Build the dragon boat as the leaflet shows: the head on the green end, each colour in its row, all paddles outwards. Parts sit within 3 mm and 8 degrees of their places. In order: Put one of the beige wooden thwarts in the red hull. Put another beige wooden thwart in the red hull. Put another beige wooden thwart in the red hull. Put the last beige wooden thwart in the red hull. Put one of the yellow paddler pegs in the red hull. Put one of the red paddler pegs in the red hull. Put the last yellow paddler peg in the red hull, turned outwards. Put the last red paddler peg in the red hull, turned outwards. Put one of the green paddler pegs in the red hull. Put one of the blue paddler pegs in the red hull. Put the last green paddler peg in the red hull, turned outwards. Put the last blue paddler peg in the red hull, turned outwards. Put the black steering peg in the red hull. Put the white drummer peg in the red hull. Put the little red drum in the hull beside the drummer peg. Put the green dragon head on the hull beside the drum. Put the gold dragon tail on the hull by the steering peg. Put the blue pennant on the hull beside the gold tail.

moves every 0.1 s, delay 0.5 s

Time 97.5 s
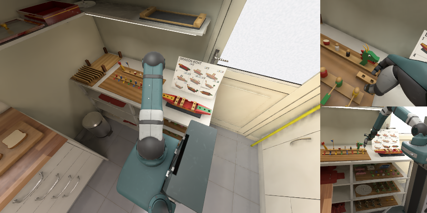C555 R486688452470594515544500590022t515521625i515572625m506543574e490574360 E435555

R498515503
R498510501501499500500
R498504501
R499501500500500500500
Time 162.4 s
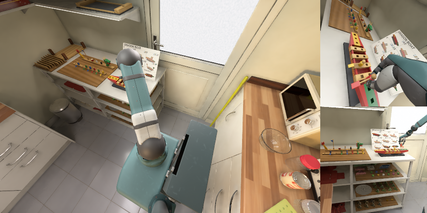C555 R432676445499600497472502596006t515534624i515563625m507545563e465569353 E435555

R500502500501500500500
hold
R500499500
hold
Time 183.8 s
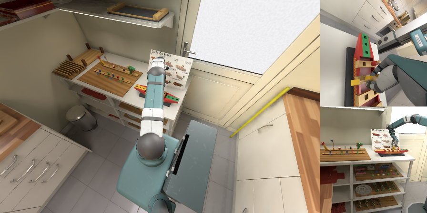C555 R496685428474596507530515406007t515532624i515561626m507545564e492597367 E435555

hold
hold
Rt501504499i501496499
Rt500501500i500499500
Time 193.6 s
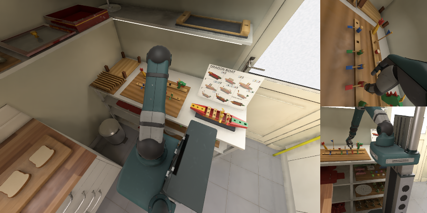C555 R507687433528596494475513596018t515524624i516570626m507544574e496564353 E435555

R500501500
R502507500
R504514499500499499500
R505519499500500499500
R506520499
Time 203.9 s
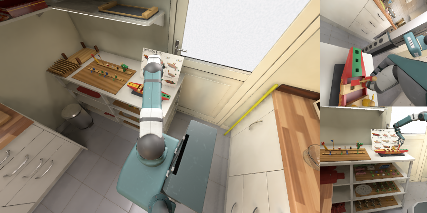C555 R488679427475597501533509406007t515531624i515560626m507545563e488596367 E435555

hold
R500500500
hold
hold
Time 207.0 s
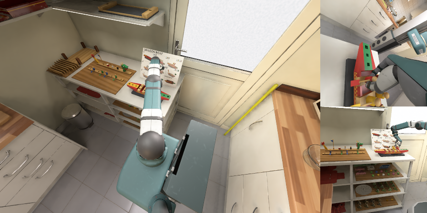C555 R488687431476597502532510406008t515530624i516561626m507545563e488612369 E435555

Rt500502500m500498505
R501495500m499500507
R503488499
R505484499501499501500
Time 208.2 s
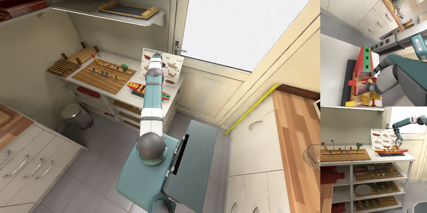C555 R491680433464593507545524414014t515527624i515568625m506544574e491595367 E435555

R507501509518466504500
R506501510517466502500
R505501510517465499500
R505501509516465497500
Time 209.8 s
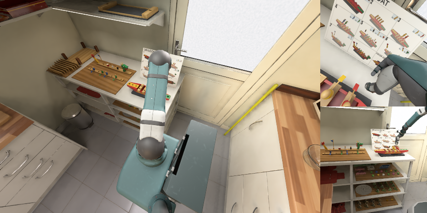C555 R501682447481598491535515592014t515527624i515568625m506544574e496570357 E435555

hold
hold
hold
B502500499
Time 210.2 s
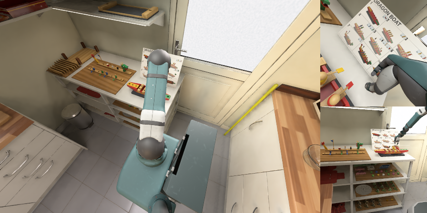C555 R502683449498600499513501599014t515527624i515568625m506544574e496569356 E435555

B508500500
R499500500 B517500500
B527500501
B536500501
B544500502
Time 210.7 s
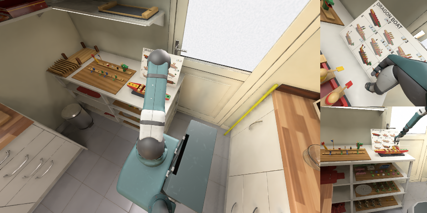C555 R502683449500600500512500599014t515527624i515568625m506544574e496569357 E435555

B550500502
B556500502
B562500502
B566500503
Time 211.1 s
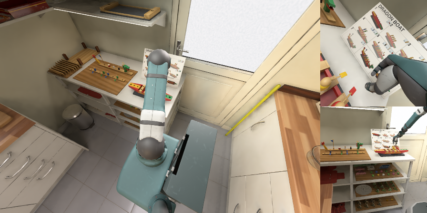C555 R502683449500600500512500599014t515527624i515568625m506544574e493569358 E435555

B568500503
B569500503
B569500503
B568500502
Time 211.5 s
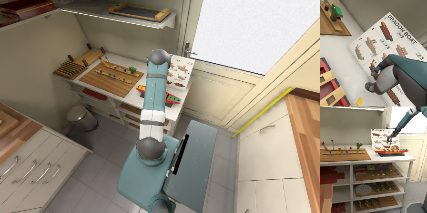C555 R502683449500600500512500599014t515527624i515568625m506544574e492569358 E435555

B565500502
B561500502
B555500502
B549500502
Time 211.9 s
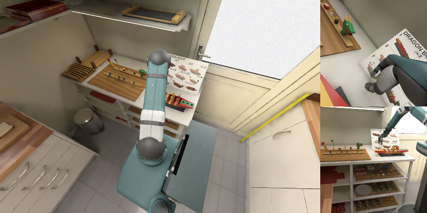C555 R502683449500600500512500599014t515527624i515568625m506544574e492569358 E435555

B542500502
B534500501
B525500501
B516500501
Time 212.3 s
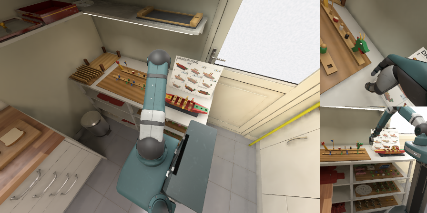C555 R503683449500600500512500599014t515527624i515568625m506544574e494569358 E435555

B507500500
hold
hold
R493500502500499500500t500497500i500502500 B500500500
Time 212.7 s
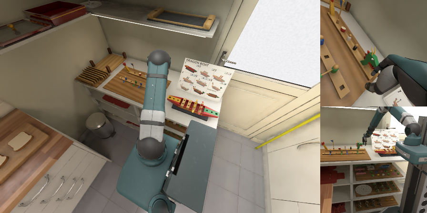C555 R503683449500600500512500599014t515527624i515568625m506544574e495569357 E435555

R484500504500497500500
R472500507500495500500
R461500510500493500500
R455500512500492500500
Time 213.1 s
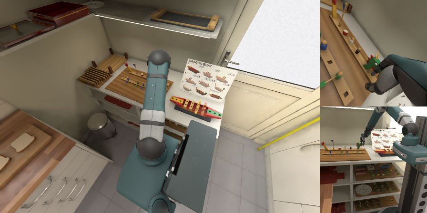C555 R502683449500600500512500599014t515527624i515568625m506544574e496569357 E435555

R452500513500492500500
R451500513500492500500
R451499513500492500500
R451500512500493500500
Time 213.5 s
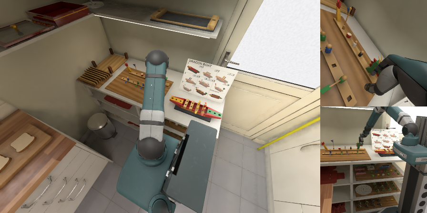C555 R494683451500600500506500600018t515524624i515569625m506544574e491571358 E435555

R451500512501493501500
R452500512501493500500
R454500512500493500500
R461501510500495500500
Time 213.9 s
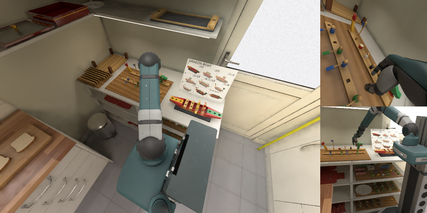C555 R474683457500600500494500600018t515524624i515569625m506544574e482576360 E435555

R469503508500496500500
R479507505501497500500
R487510502
R494509501
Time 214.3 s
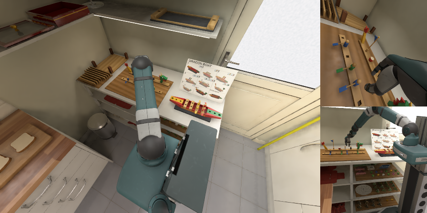C555 R453683463500600500483500599018t515524624i515569625m506544574e473583362 E435555

R498508500500500500500
R500505500
hold
hold
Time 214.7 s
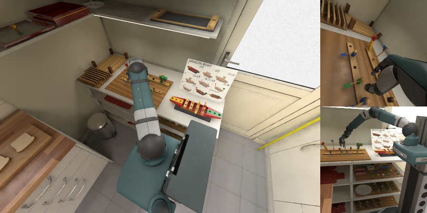C555 R442685466500600500477500597018t515524624i515569625m506544574e469590364 E435555

hold
R500507500
R500516501
R500521501
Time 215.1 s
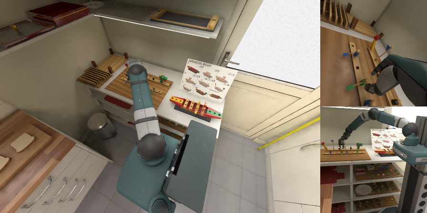C555 R441688466500600500477500597018t515524624i515569625m506544574e469592364 E435555

R500521500
R500517500
R500511500
R500505500
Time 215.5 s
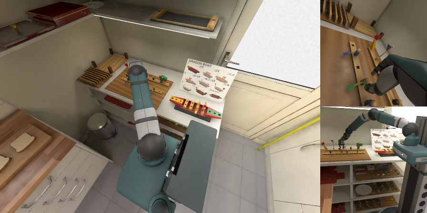C555 R441691466500600500477500597018t515524624i515569625m506544574e468594365 E435555

hold
hold
hold
hold
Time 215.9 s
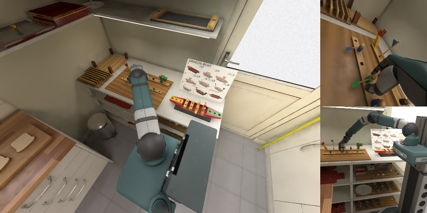C555 R441699466500600500477500597018t515524624i515569625m506544574e468600366 E435555

Rt500505500i500495500
hold
Rt500505500i500494500
Rt500504500i500494500
Rt500504500i500494500
Ri500498500
Rt500499500i501497499
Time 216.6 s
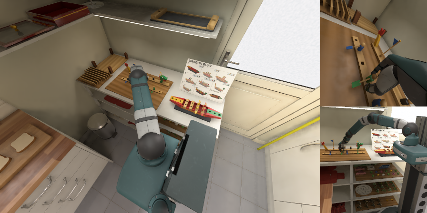C555 R441699466500600500477500597015t515526624i515567626m506544574e468600366 E435555

Rt500503499i501493498m500500499
R500500500t501507498i502490497m500500497
R500495500i501491497
R500490499m500500497
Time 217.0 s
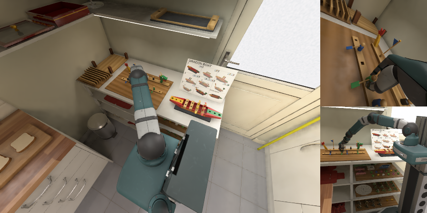C555 R441699466500600500477500597008t515531624i515562626m506544574e468600366 E435555

R500484499t501507498m500500497
R499480497t500508498i501492498m500500497
R498476487m500500497
R497473477500499500500
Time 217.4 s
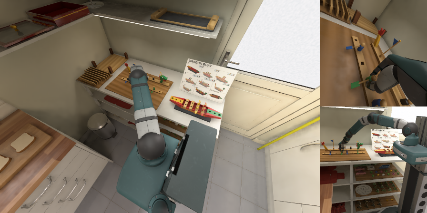C555 R441699466500600500477500597007t515531624i516561626m506544572e468600366 E435555

R495472467500498500500m500500497
R494474462499498500500
R494477462499498500500
R495479465499498500500t501508498m500500497
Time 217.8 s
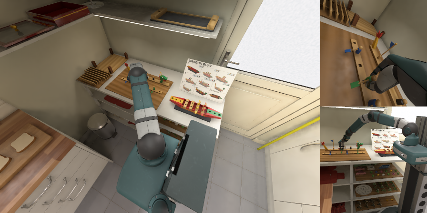C555 R441692465500600500477500597007t515531624i516560625m506544569e468591364 E435555

R495483471499498500500
R495487477499498500500
R497492485
R498495491
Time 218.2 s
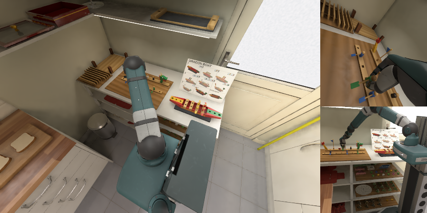C555 R439680451499600501475499597007t515531624i516560626m506544566e468571355 E435555

hold
hold
R500500500
hold
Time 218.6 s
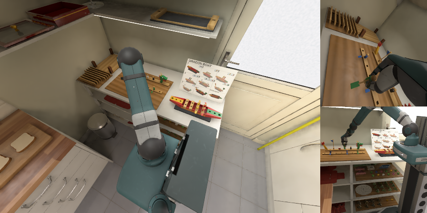C555 R437673439499600501472499596007t515531624i516560626m507544563e468562349 E435555

hold
B496500500
B489500500
B481500500
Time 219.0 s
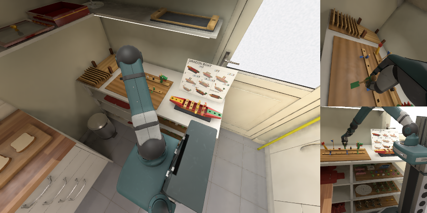C555 R437673438499600500472500596007t515531624i516560626m507544563e468561348 E435555

B474500500
B467500500
B460500500
B453500500
B447500500
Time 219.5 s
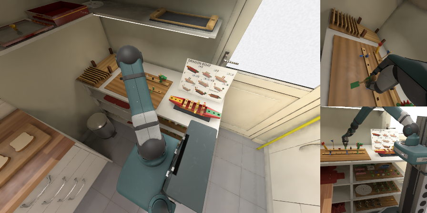C555 R437673438499600500472500596007t515531624i516560626m507544563e468561348 E435555

B442500500
B439500499
B435500499
B432500500
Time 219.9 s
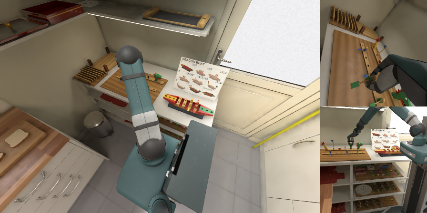C555 R437673438499600500472500596007t515531624i516560626m507544563e468561348 E435555

B430500500
B429500500
B428500500
B429500500
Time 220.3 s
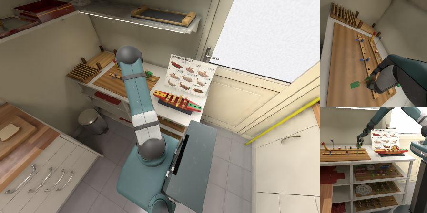C555 R437673438499600500472500596007t515531624i516560626m507544563e468561348 E435555

B431500500
B433500500
B437500500
B440500500
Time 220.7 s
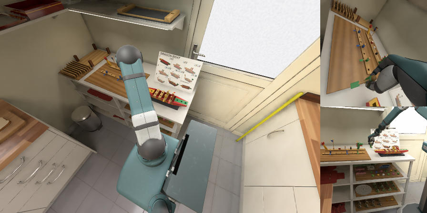C555 R437673438499600500472500596007t515531624i516560626m507544563e468561348 E435555

B445500500
B450500500
B457500500
B463500500
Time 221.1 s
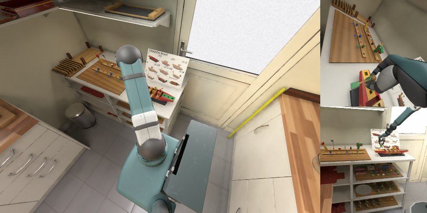C555 R436673438499600500472500596007t515531624i516560626m507544563e468561348 E435555

B470500500
B478500500
B486500500
B493500500
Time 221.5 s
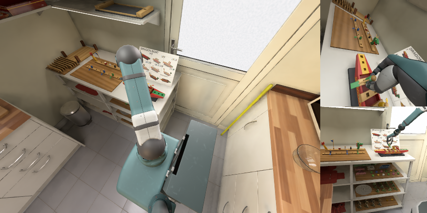C555 R436673438499600500472500596007t515531624i516560626m507544563e467561349 E435555

hold
hold
R498503506498500500500
R497505512496501499500
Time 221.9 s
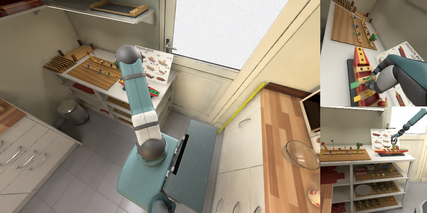C555 R436673438499600500472500596007t515531624i516560626m507544563e467561349 E435555

R496509519495502499500
R495514522494502499500
R496516516
R498516508498501500500
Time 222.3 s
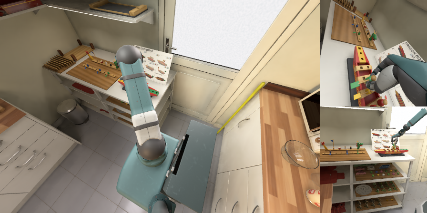C555 R436673439499600499472501596007t515531624i516560626m507544563e468562349 E435555

R500512502
R500508501
hold
R500501500
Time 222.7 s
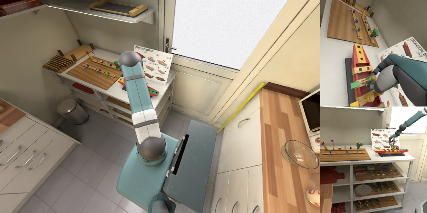C555 R434679446500600491474509596007t515531624i516560626m507544563e466572355 E435555

hold
hold
hold
hold
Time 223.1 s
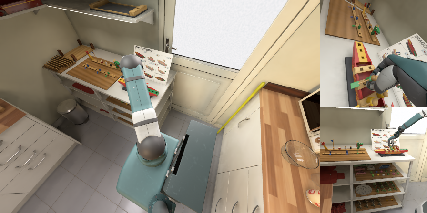C555 R434683447500600490475510596007t515531624i516560626m507544563e466575357 E435555

hold
R501501499
R502502499501499500500
R502502500
R502503500
R501505500
R501507499
R500505500500500500500
R500502500
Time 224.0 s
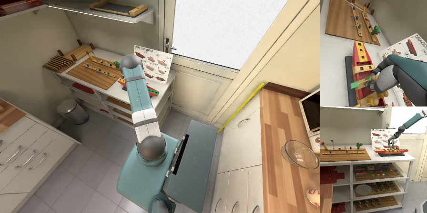C555 R435683447500600491474509596007t515531624i516560626m507544563e466575357 E435555

hold
hold
hold
R500502500
